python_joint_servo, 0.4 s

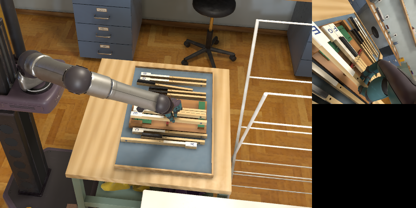R joints 38 68 48 77 -5 40 -111, 650 11 103, 31 0 -95, -1 100 0, 8, tips 15 35 124, 23 58 125, 6 58 125, -10 42 56, -22 42 51. Torso joints 722. Base. Camera 685 -1218 1456, -6 69 -72, 99 11 2
arm.servo_j([0.668, 1.191, 0.837, 1.336, -0.084, 0.701, -1.933])
arm.gripper.move(0.008)
arm.move_thumb(0.015, 0.035, 0.124)
arm.move_index(0.023, 0.058, 0.125)
arm.move_middle(0.006, 0.058, 0.125)
arm.move_ring(-0.010, 0.042, 0.056)
arm.move_little(-0.022, 0.042, 0.051)
torso.move(0.722)
base.move(0.000, 0.000, 0.000)

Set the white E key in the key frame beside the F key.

arm.servo_j([0.492, 1.166, 0.817, 1.399, -0.078, 0.532, -1.799])
arm.gripper.move(0.000)
arm.move_thumb(0.017, 0.053, 0.117)
arm.move_index(0.022, 0.050, 0.122)
arm.move_middle(0.006, 0.050, 0.122)
arm.move_ring(-0.011, 0.042, 0.056)
arm.move_little(-0.021, 0.041, 0.052)
